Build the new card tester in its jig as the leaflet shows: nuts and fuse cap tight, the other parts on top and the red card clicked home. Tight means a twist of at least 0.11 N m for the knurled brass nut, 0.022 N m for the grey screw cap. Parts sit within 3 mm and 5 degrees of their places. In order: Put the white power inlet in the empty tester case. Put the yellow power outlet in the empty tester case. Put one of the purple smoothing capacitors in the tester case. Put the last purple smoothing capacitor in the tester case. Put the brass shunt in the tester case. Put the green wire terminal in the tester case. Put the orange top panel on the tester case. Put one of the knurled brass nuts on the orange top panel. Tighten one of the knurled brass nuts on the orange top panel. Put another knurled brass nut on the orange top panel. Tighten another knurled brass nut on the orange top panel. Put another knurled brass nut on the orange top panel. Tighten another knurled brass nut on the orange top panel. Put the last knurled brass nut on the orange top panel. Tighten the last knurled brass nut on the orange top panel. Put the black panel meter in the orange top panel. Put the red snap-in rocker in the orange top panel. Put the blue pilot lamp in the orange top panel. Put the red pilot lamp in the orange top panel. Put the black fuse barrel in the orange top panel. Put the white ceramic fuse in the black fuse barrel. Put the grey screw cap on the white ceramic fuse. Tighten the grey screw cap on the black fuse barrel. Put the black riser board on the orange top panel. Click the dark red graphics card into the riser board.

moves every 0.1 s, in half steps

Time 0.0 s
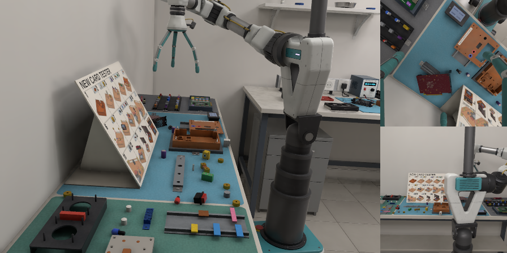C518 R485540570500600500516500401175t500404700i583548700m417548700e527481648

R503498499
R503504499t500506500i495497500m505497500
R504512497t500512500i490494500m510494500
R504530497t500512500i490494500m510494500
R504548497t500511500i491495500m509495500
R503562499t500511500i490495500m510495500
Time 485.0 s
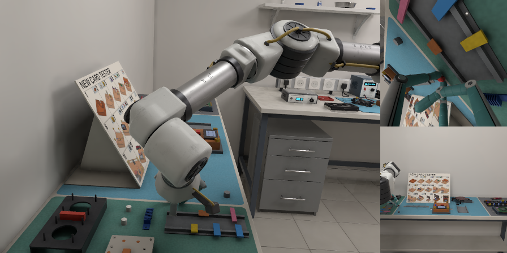C518 R498595408498571570408525472031t500488700i464479640m488506701e553507420

R503476499m505498498
R503482499
R501488498501500498500m504496498
Rm503494498
hold
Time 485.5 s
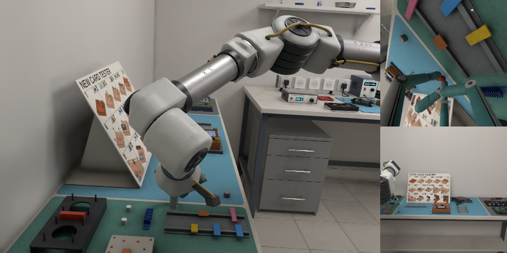C518 R498592408498571570408526472031t500488700i464479640m490508700e553505420

hold
hold
R503488499
R503478499
R503460499
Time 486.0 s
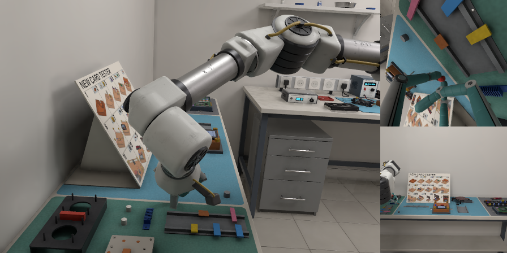C518 R498591408499571570408526472031t500488700i464479640m490507700e553504420

R502444501501500503500
R504432509500508509500
R506426523501518516500
R509434548499534531500
R510448571500550547500
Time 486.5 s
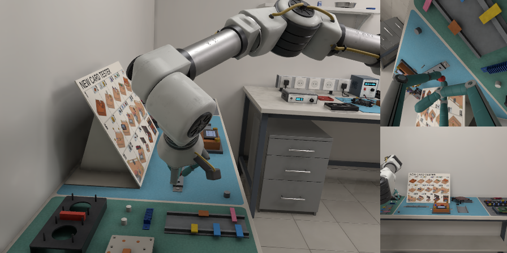C518 R498578412498571570404518480031t500488700i464479640m490507700e554495425

R514468595501568564500
R516482612500580574500
R518492622500586581500e513468600
R518496625501588584500e517470597
R520498626500590586500e521472594
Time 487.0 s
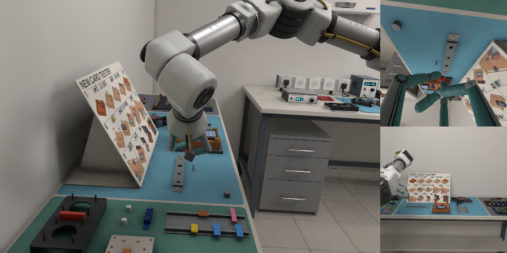C518 R502574435500571571412466534031t500488700i464479640m490507700e556487445

R518494625500590586500
R519496623502590587500
R519500623502590587500
R518500622502590587500
R518496625504588588500
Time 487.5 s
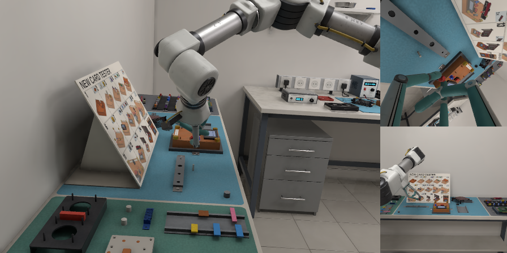C518 R505574460502571571477431569031t500488700i464479640m490507700e562482466

R518496625505588586500
R519498623505588586500
R518498620504586583500e541516589
R517500615505582581500e542524588
R516514599504572570500e533530571
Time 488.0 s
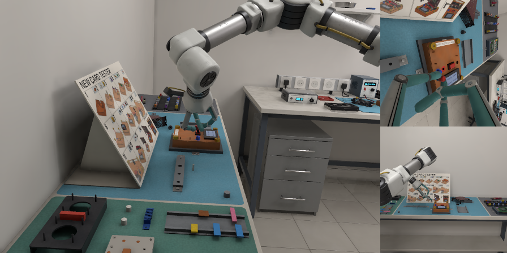C518 R509574489503570571568447550031t500488700i464479640m490507700e571482485

R511528578504558556500
R507536551503538538500
R506536528504522522500
R503524511502510510500
hold
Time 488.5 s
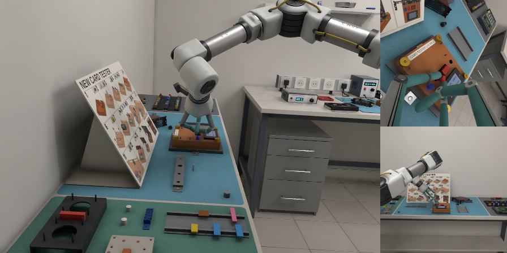C518 R511581501504570572592469525031t500488700i464479640m490507700e574487491

hold
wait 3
R502496496
R501496494
hold
hold
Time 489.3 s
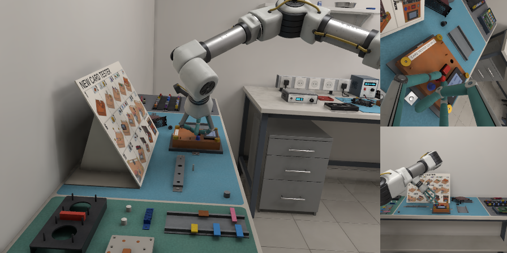C518 R511581500504570571592469525031t500488700i464479640m490507700e574487491

hold
R503498499
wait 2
R503502499501500498500
R503504499499500497500
R503504499
R503502499
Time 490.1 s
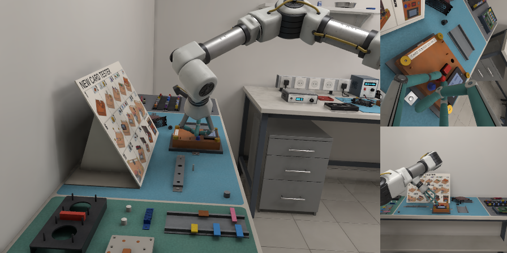C518 R511582501505570571591468525031t500488700i464479640m490507700e573488491

R503500499e499514506
R503502499e498520508
R501502498e499524511
Re498520508
R502500496
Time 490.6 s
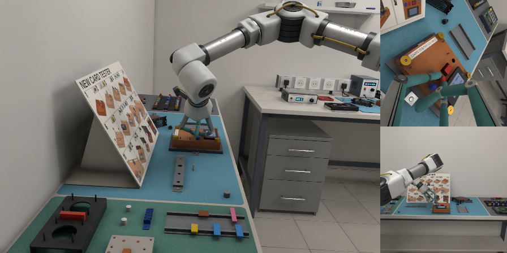C518 R511583501505570571591468525031t500488700i464479640m490507700e574491493

R502500496
R502500496
hold
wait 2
R501498498
R501502498
